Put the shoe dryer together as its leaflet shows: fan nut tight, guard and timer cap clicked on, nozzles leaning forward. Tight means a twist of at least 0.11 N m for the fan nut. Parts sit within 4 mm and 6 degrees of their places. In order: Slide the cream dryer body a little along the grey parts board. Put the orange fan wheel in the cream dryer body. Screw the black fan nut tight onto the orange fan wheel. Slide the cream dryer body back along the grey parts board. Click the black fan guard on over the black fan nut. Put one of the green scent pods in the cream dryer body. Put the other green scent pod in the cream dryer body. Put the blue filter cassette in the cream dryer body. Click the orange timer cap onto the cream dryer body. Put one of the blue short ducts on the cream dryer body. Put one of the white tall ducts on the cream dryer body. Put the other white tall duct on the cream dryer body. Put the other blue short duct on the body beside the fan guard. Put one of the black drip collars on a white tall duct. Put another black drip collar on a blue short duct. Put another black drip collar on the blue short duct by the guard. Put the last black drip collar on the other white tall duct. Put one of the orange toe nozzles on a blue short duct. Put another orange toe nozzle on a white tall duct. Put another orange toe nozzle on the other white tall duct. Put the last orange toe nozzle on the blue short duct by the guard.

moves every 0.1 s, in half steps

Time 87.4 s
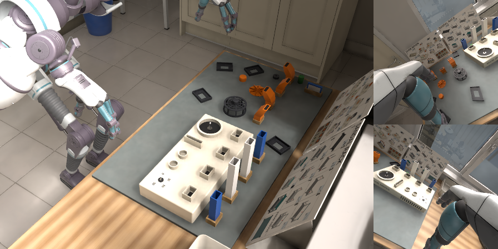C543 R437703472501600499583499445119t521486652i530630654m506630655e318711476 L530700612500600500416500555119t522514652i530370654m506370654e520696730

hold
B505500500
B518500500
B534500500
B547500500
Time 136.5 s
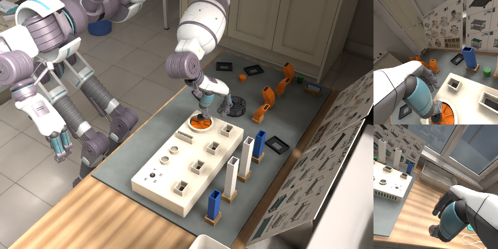C543 R413711451501600500566499425028t521534653i529582654m506583654e291702490 L528739521500600500412500453034t522466652i533412654m510411655e532651612

L449500495498500499500t500509502
L454500520
L475500537t497504501
L496500545
L520502541t498499500
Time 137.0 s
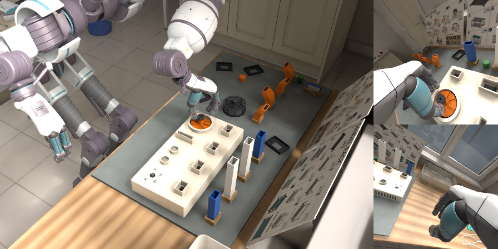C543 R412711451501600500566499425028t521534653i529582654m506583654e291702490 L518739525500600499412500453044t523476654i533412654m510411655e532650613

L537500529t498497499e514496534
L547500505t499495499e507498517
L547500481t501494499e501504498
L529502459t502496500e492508476
L509502446t508498501
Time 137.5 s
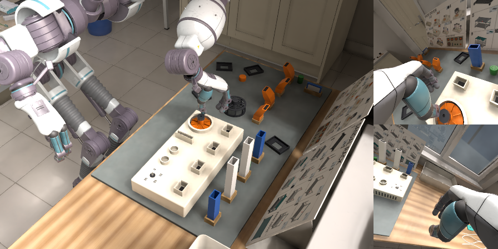C543 R413711452501600500566499425028t521534653i529582654m506583654e291702490 L527739526499600500411499454039t509471651i533412654m510411655e534650617

L483500449t515500502
L462500459t519505503
L450500484t518511503
L450500506t518519504
L465500525t516525505e502492510
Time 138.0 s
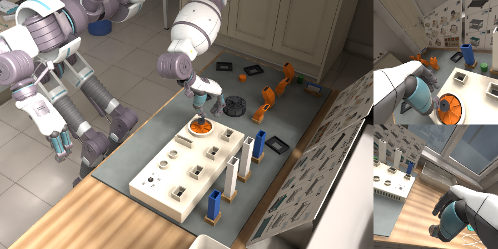C543 R413711451501600500566499425028t521534653i529582654m506583654e291702490 L520738522500600500411500454024t522456650i533412654m510411655e532651611

L485504535t512526504e508490524
L514506534t507521502e513494531
L538504528t495503500e516498535
L547500508t490494499
L546500485t490491499
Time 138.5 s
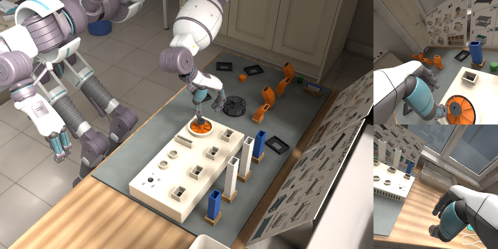C543 R413711451501600500566499425028t521534653i529582654m506583654e291702490 L524739528500600499412500453048t527480654i533412654m510411655e534650618

L526500462t494493499
L503502450
L478500455t499498500e478500455
L461498471
L452498494t503508502
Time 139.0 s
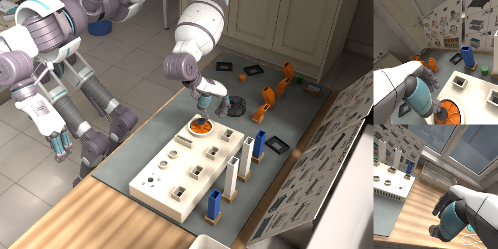C543 R413711451501600500566499425028t521534653i529582654m506583654e291702490 L525739520500600500412500453027t520459650i533412654m510411655e531651611

L446500509t503517503
L451504505t500525505
L457506492t499531505
L472508488t499532505
Lt500534504
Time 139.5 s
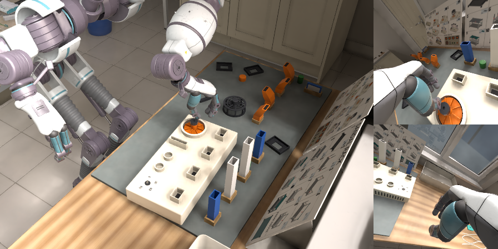C543 R413711452501600500566499425028t521534653i529582654m506583654e291702490 L517739521501600499412500453028t521460651i533412654m510411655e530651609

Lt501534503
Lt502534502
L484508487t502517503i500501500m500503500
L454512462t502504502i500504500m500506499e476508454
L428514439t502502502m500506500e458508428
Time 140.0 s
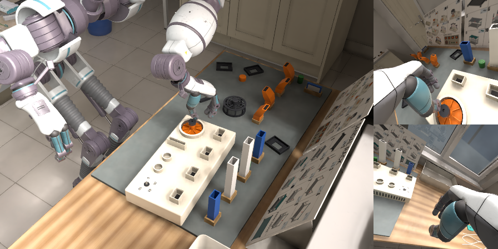C543 R413710452501600500566499425028t521534653i529582654m506583654e291702490 L515739519500600499412499453021t518455650i533413654m510414655e529651607

L435514447t504508504i500504501m500506500
L462510468t505516507i500504500m500505500
Lt505516507i500505500m500506500
Lt505516508i500506500m500505500
L494510490t505515507i500505500m500505500
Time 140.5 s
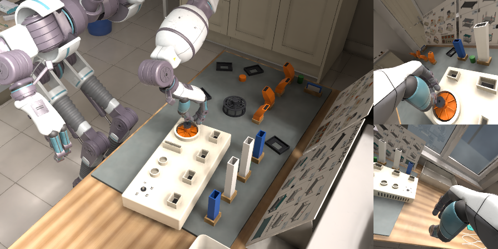C543 R412711452501600500566499425028t521534653i529582654m506583654e291702490 L508740513500600500412500453000t516441646i533419655m510422655e525652600

Lt505513507i500506500m500506500
Lt505511506i500506500m500506500
Li500506500m499506499
Lt505510506i500506500m499508499
Lt505509505i500506499m499509498
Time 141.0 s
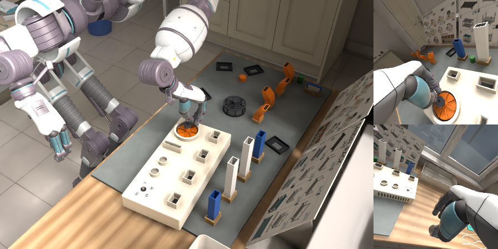C543 R413711452501600500566499425028t521534653i529582654m506583654e291702490 L508740513500600499412500453000t516439648i534429655m509426656e525652600

Li500506500m500509498
L495510493500502500500t506510503i500502499m500506497
L495510493500514500500t506504501i499504499m499509496
L495510493500530500500t507498499i498507497m498512494
L494508495500538500500t507493497i498509497m498514494
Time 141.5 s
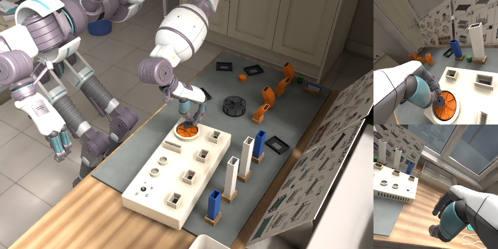C543 R413711452501600500566499425028t521534653i529582654m506583654e291702490 L508740513500600500409500459000t516438648i533434654m509427657e526651601

L496508496500540500500t507494497
L495508497500540500500e512490526
L496506498500540500500e513488529
L496504498500540500500t506494498
L496504500499540502500
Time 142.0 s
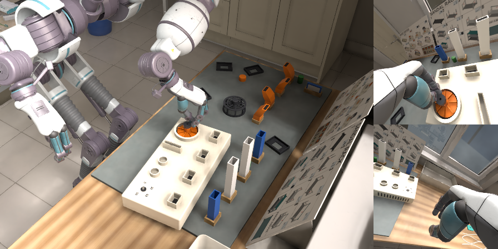C543 R413711451501600500566499425028t521534653i529582654m506583654e291702490 L508740513501600500400501493000t517438648i533436654m508429656e529649608

L495504502499540502500t506493498m500513494
L495502502500540500500e526516538
L495502502500540500500e530530538
L495502502499540502500t505491498
L495502502499540502500
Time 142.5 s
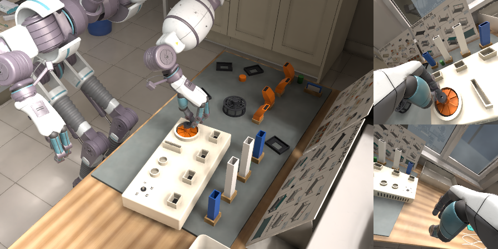C543 R413711451501600500566499425028t521534653i529582654m506583654e291702490 L509740513500600500405500530000t518439649i533435654m509429656e536653618

L492502503499540502500
L492502503500540500500
L492502503500542500500
L491502504499542502500
L491502504499540502500e517508542
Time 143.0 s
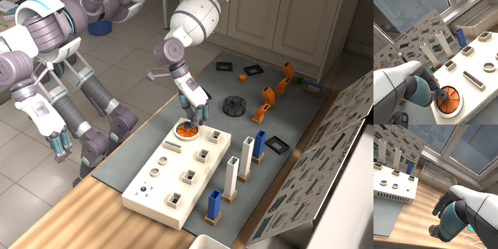C543 R413711451501600500566500425028t521534653i529582654m506583654e291702490 L509740513501600500421501561000t519438649i534432655m509428657e541656628

L489502504499526502500
Lt504495498i498509496m499513494
Lt504503501i499505498m499508496
Lt503509502i500503499m499505498
L485500499501506503500t503508502
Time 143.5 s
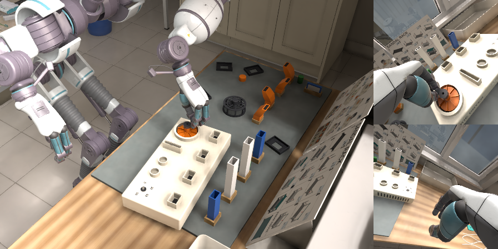C543 R413711451501600500566500425028t521534653i529582654m506583654e291702490 L509740513501600499427501568000t520441650i534430655m509430656e542656631

L470502487501514503500
L458502477500524500500t501499500i499507498m500503498
L457502479500532500500t502491497i498511496m499506497
L477500488500532500500t505483494i498512495m499508495e505506512
L489502495499532502500i498511496e508508520
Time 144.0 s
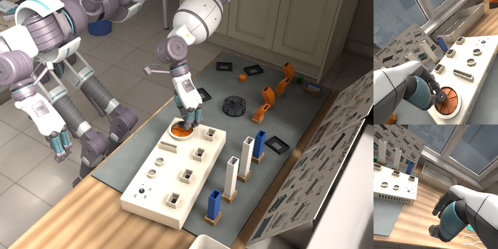C543 R413711451501600500566499425028t521534653i529582654m506583654e291702490 L504740510501600500441501581000t516448652i534432655m508434654e542657631

L493500496499530502500m500507496e508508520
Lm500510496e506506514
L490498502499508502500t505487496
hold
hold
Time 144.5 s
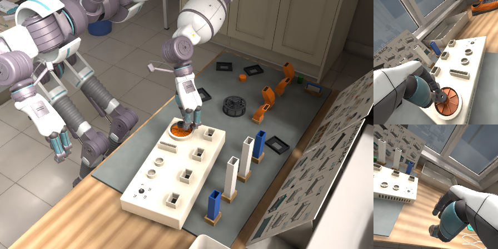C543 R413711451501600500566500425028t521534653i529582654m506583654e291702490 L504740509501600500453501588000t519443651i534434654m508432655e543659634

L478496496m500510495
L468492488500498500500t503498498i499501499m500503497
L488494492500486500500t503516502i500487501m500490499e490488479
L520496496500474500500t503528502i501482501m500482499e494488490
L538498492499466502500t503530502i502479501m500481500e494494486
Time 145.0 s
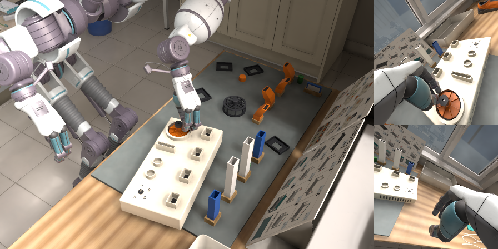C543 R412711451501600500566499425028t521534653i529582654m506583654e291702490 L504739508501600500445501583009t520453652i534425655m509423654e542657631

L538500481499464502500t502527501i500487500e488496470
L522502469500462500500t502519500
L504502462501462498500t502511500
L478500469501464498500t501501500
L462500483501464498500t503498501e469488437
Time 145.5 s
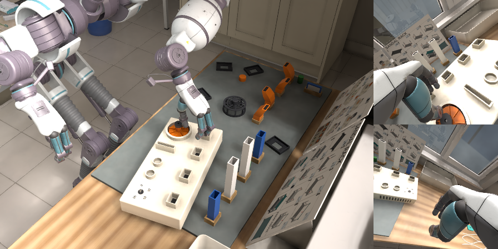C543 R413711451501600500566500425028t521534653i529582654m506583654e291702490 L509739501500600500421500561046t514478652i534412655m509411654e538657619

L453500504500462500500t509498502e469484446
L457502523501462498500t506502502e473482460
L470504543501462498500t502505501
L489500553501464498500t499503500
L510502552500464500500t498501500
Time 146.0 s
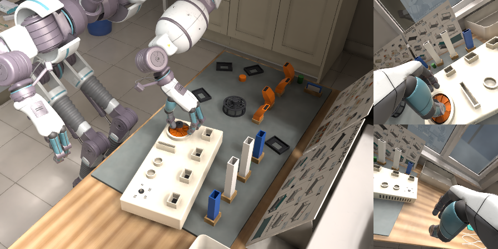C543 R412711451501600500566499425028t521534653i529582654m506583654e291702490 L500739507500600499405500533044t526476654i534412655m509411654e533653612

L526502542500464500500t496499500
L539502529502462501500t495495500e501500503
L546502512503462499500t497492499e496498494
L543502490503464499500t499489499e487500476
L531502473503464499500t503490499
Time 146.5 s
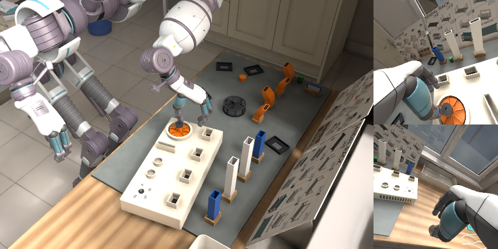C543 R413711451501600500566499425028t521534653i529582654m506583654e291702490 L508740514500600499400500503046t516478654i534412655m509411654e533654611

L508502462500462500500t506493499
L484502461500462500500t504498500
L466500474501464498500t502502500
L457500492501464498500t500504501
L455500513501464498500e475500465
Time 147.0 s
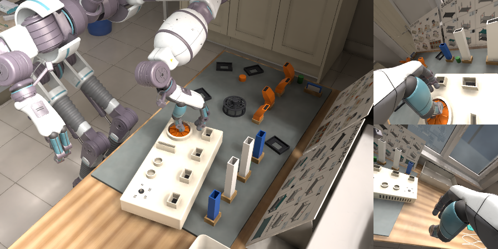C543 R412711451501600500566500425028t521534653i529582654m506583654e291702490 L506740507500600500404500471038t522470653i534412655m509411654e526657598

L461500525500466500500e477480479
L465504516500480500500e476476481
L473506500e478480482
L486506493502500501500e485492486
L496502496e494496495
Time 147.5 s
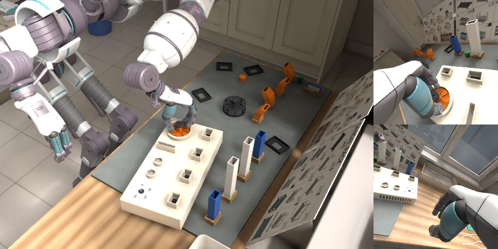C543 R413711451501600500566499425028t521534653i529582654m506583654e291702490 L497741509500600499412500453041t521473653i534412655m509411654e520653593

hold
hold
L509492509
L515486519
L513488533
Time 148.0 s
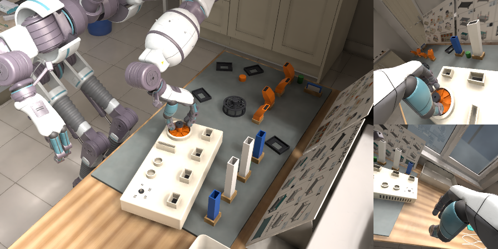C543 R412711451501600500566499425028t521534653i529582654m506583654e291702490 L499740511500600500412500453041t521473653i534412655m509411654e522652595

L507496544
L520500541
L537500529e521492535
L548500506t501497499e513496522
L549500482e503500504
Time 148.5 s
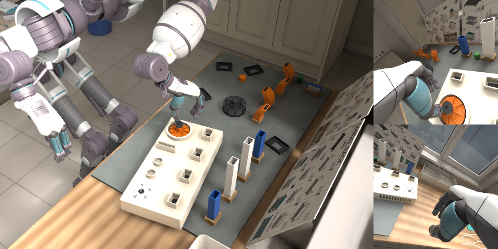C543 R413711451501600500566499425028t521534653i529582654m506583654e291702490 L505739519500600499411500454042t519474653i534412655m509411654e527651603

L529502459t503498500
L506500447t508499501
L477502453t506503501
L457502470t503505501
L451500496t500506501
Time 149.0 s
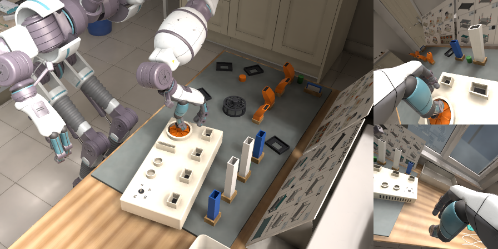C543 R413711451501600500566500425028t521534653i529582654m506583654e291702490 L505739509500600500412500453037t525469653i534412655m509411654e523653596

L455500518t498505500
L475500537t497503500e504488513
L493500546t496501500
L520498541
L538500530t498498500
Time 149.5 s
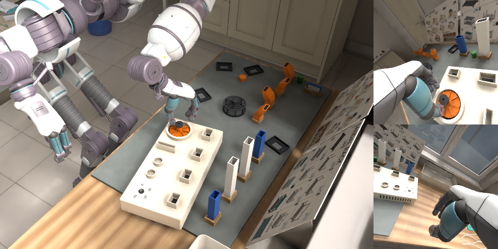C543 R412711451501600500566499425028t521534653i529582654m506583654e291702490 L500739517500600499411500453045t521477654i534412655m509411654e525651600

L548500506t499497499
L547502481t502495499
L529502459t503496500e489504481
L507500445
L481498448t515499502
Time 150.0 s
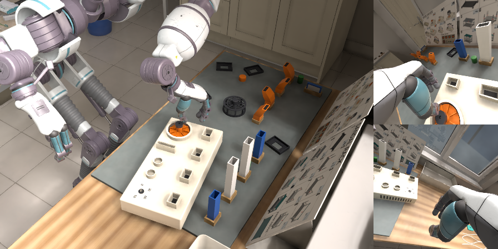C543 R413711452501600500566499425028t521534653i529582654m506583654e291702490 L509739513500600500411500454035t516467652i534412655m509411654e526652601

L458502463t510505501
L450502493498498499500t505508501
L454500515t500507501
L464502513t497503500
L474506498t496500500
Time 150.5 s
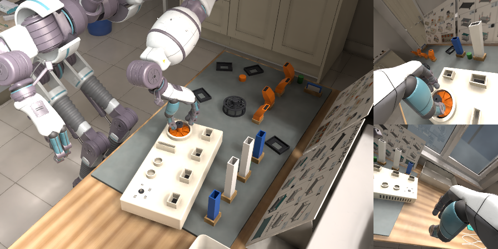C543 R412711451501600500566499425028t521534653i529582654m506583654e291702490 L499739511500600499412500453042t525474654i534412655m509411654e522653595

L485508490t496499500
hold
hold
hold
hold
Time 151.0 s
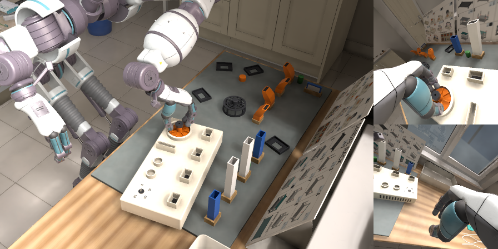C543 R413711451501600500566499425028t521534653i529582654m506583654e291702490 L497740510500600499412500453041t522473654i534412655m509411654e521653593

hold
L509496504e501490507
L515492514
L514492530
L508496542
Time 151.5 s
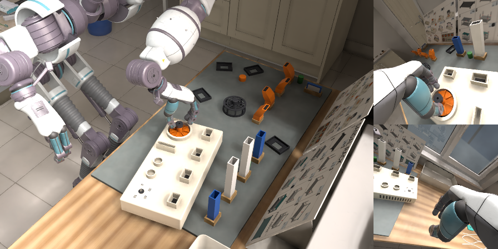C543 R413711451501600500566499425028t521534653i529582654m506583654e291702490 L499739513500600499412500453042t521474654i534412655m509411654e523652597

L520498541
L537500529
L548500506502500501500t501497499
L548502484e503500504
L529502461
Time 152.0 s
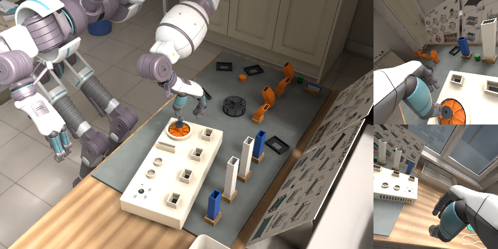C543 R413711452501600500566499425028t521534653i529582654m506583654e291702490 L507739518499600500412499453040t516472652i534412655m509411654e527651603

L506500447t507499501
L478502451t505503501
L458502468t503505501
L451500496t500506501
L454500517t498505501
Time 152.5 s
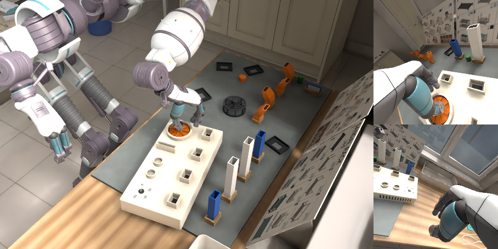C543 R412711451501600500566500425028t521534653i529582654m506583654e291702490 L502739509500600500412500453040t525472653i534412655m509411654e522653595

L462504513t497504500e491496491
L472508497t497502500e487498485
L484506492t498499500
hold
L500500500
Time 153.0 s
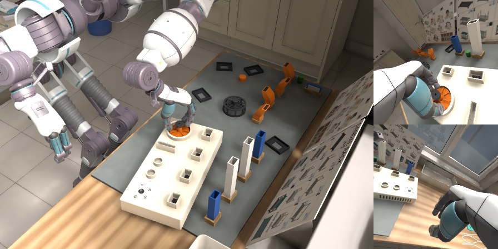C543 R413711451501600500566500425028t521534653i529582654m506583654e291702490 L496740510500600500412500453042t522474654i534412655m509411654e521653593

hold
L502500501
L512496504
L520494510
L515494528
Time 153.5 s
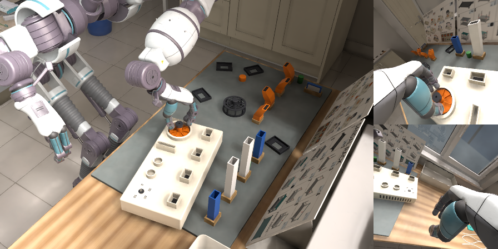C543 R412711451501600500566499425028t521534653i529582654m506583654e291702490 L498739511500600500412500453041t522473654i534412655m509411654e522652595

L509498540
L520498541
L537500529t500497499
L548500506t501496499e512494521
L549502482t503494499
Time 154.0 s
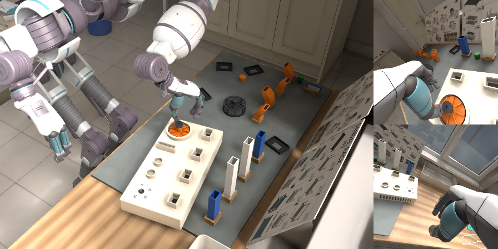C543 R412711451501600500566499425028t521534653i529582654m506583654e291702490 L505739519500600500412500453042t519474653i534412655m509411654e527651603

L531500460
L506502447t508499501
L477502453t507503501
L457502470
L453498496t500505501
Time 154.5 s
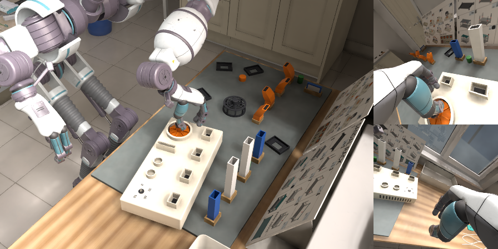C543 R413711451501600500566500425028t521534653i529582654m506583654e291702490 L505739509500600500412500453037t525469653i534412655m509411654e523653596

L457500519t498505501e491488496
L475500537t497503500e504488513
L493500546t496501500e517492529
L519500543500500500500t496499500e524496537
L538500530t497497500e522494536
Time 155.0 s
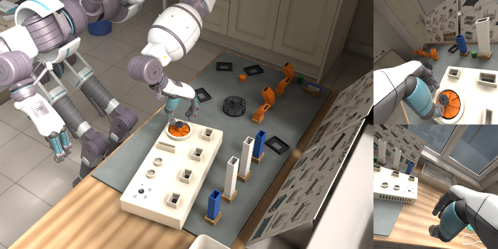C543 R412711451501600500566499425028t521534653i529582654m506583654e291702490 L499739516500600499412500453045t522477654i534412655m509411654e525651600

L548500506t499496499
L547500481t502495499
L529502459t503497499
L509500446t507499500
L479500452t507503501
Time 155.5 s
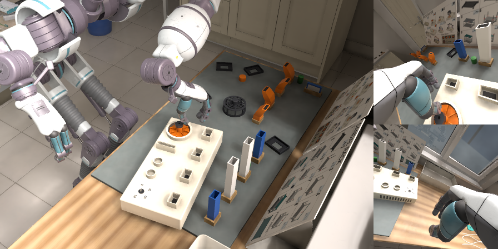C543 R413711452501600500566499425028t521534653i529582654m506583654e291702490 L509739514500600500412500453036t518468652i534412655m509411654e526653600

L457502470t504505502
L451500496t501506502e480494477
L454500515t499506501
L462502513t498503500
L471508499t497501500
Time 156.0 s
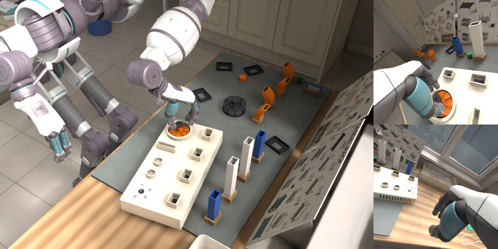C543 R412711451501600500566499425028t521534653i529582654m506583654e291702490 L498739511500600500412500453042t524474654i534412655m509411654e522652595

L485506490t498499500
hold
hold
hold
hold
